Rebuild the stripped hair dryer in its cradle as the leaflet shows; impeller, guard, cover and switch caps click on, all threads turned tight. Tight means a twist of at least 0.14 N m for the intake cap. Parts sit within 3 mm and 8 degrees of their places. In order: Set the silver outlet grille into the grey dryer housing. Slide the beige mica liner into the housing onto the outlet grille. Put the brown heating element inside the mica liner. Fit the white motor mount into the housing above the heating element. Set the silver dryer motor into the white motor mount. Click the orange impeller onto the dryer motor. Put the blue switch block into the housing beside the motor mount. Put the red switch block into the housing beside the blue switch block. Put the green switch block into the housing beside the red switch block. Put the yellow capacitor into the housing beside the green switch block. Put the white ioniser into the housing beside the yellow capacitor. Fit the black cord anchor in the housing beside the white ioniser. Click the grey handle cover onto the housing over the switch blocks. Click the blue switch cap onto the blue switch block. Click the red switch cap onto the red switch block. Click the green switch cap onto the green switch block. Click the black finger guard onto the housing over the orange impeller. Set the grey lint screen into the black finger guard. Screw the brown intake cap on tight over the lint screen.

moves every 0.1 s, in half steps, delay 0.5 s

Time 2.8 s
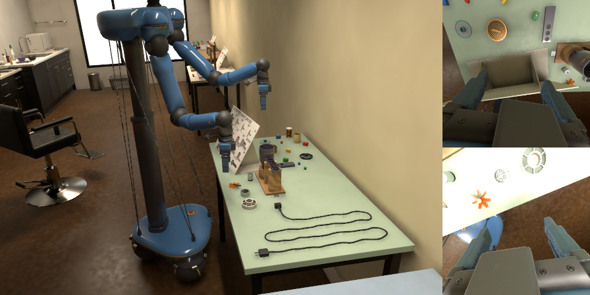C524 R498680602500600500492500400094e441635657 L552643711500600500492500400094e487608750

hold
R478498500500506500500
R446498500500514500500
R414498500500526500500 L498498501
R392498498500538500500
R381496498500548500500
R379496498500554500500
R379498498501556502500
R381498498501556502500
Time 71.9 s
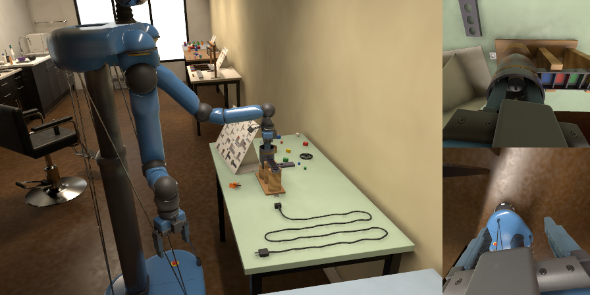C524 R450691476500600500427500431094e426652549 L550687647499600500497500400032e471629652

L462444490500504486500
L428472479500504486500
L398502467499506492500
L391538462499510496500
L401566461500510500500
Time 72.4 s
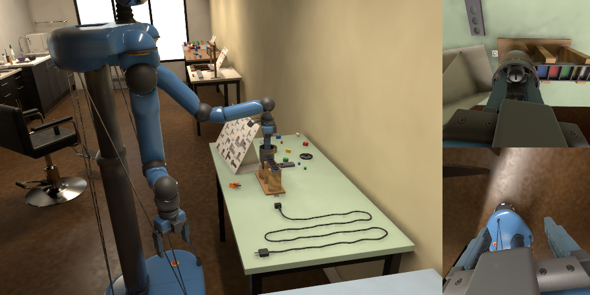C524 R451691476500600500427500431094e426652549 L549676646502600500496500400034e469630652

L413586463501510504500
L424596465501510506500
L435606470499510506500
L447608474499510508500
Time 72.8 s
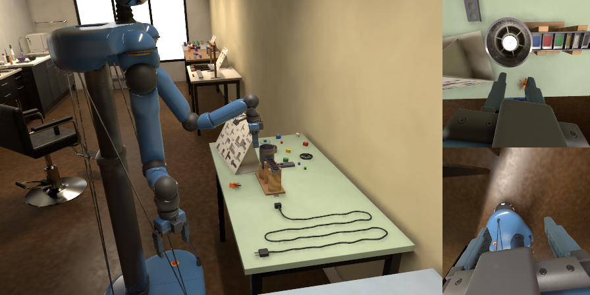C524 R450691476500600500427500431094e426652549 L530675640510600499491500400035e450643651

L463602481502508510500
L476588490503504508500
L489550496501502506500
hold
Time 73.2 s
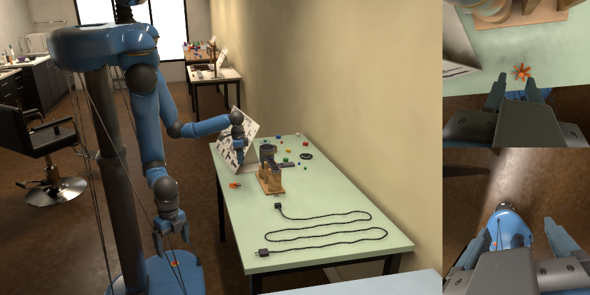C524 R450691476500600500427500431094e426652549 L514693633507600499484500401035e435648651

L500498500
hold
hold
hold
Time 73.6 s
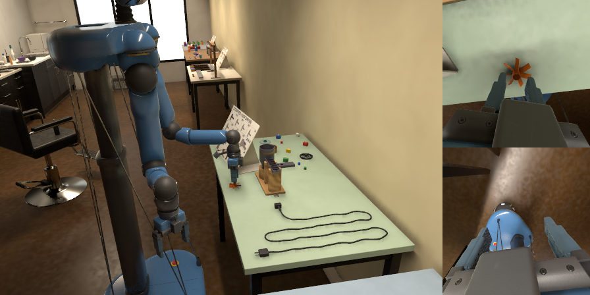C524 R450691476500600500427500431094e426652549 L507715629500600500480500402035e430650651

L500510500
L500518500
L500520500
L500518500
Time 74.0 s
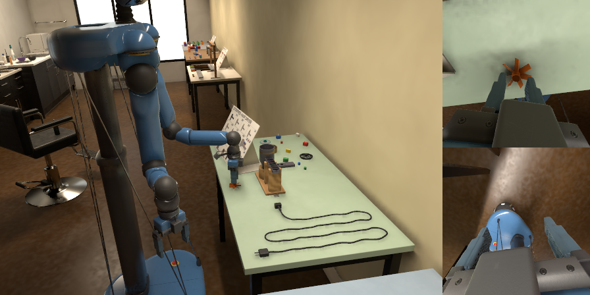C524 R450691476500600500427500431094e426652549 L507715629500600500479500402035e430650651

L500510500
hold
hold
L500500500500500500465
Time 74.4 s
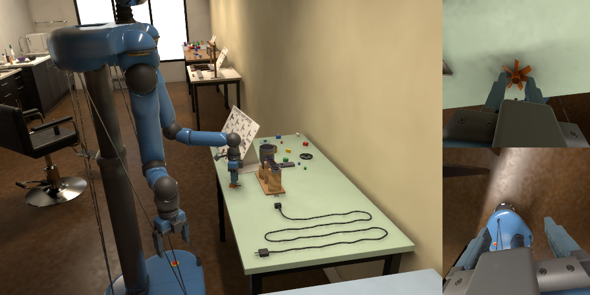C524 R450691476500600500427500431094e426652549 L507718629499600500480500402035e431650651

hold
hold
hold
hold
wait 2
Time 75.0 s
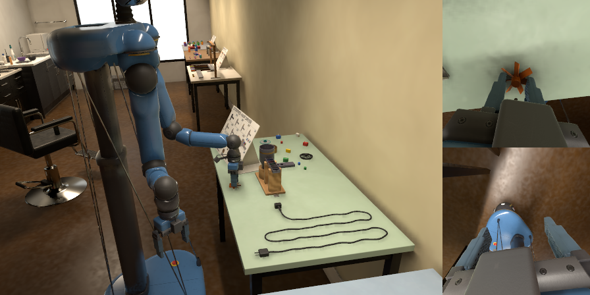C524 R450691476500600500427500431094e426652549 L507719629499600500480500402035e431650650

hold
L498484500
L498456500
L500454500
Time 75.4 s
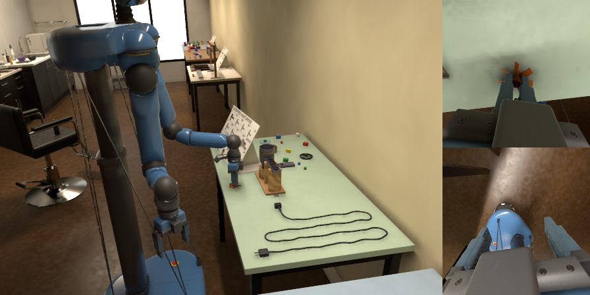C524 R450691476500600500427500431094e426652549 L507719629500600500480500402014e431650650

L500476500
hold
hold
hold
L511470504499498492500
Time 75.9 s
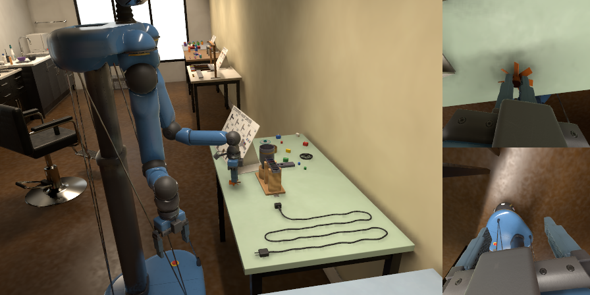C524 R450691476500600500427500431094e426652549 L507712629500600500480500402014e430650651

L524436509498498486500
L539412514496496486500
L549398519496492488500
L558394521498490490500
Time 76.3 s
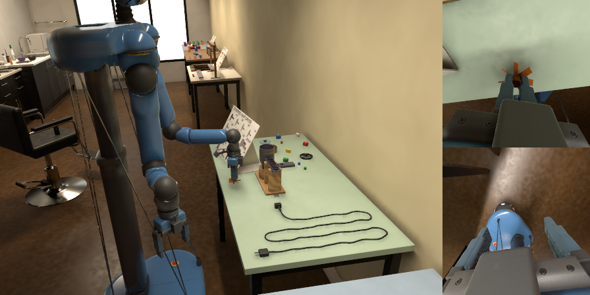C524 R450691476500600500427500431094e426652549 L507712629499600500480500402014e430650651

L563398525499490492500
L569404528499490494500
L576414531500490498500
L588440535503490506500
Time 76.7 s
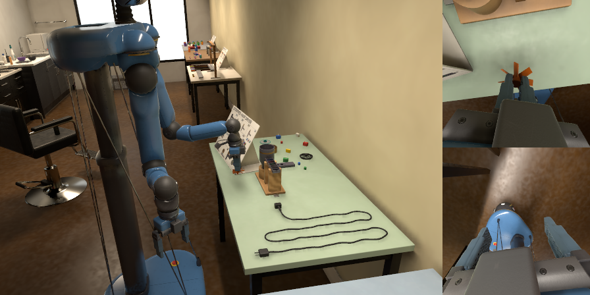C524 R450691476500600500427500431094e426652549 L515693632510599497483499401014e432649651

L597468540504490512500
L589494537503494518500
L569512530501496520500
L539512516502498512500
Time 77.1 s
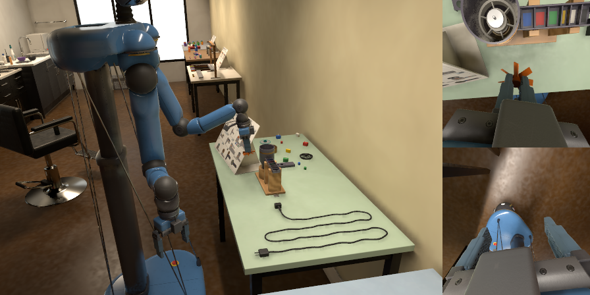C524 R450691476500600500427500431094e426652549 L528674637515599497490499401014e443646651

hold
hold
hold
hold
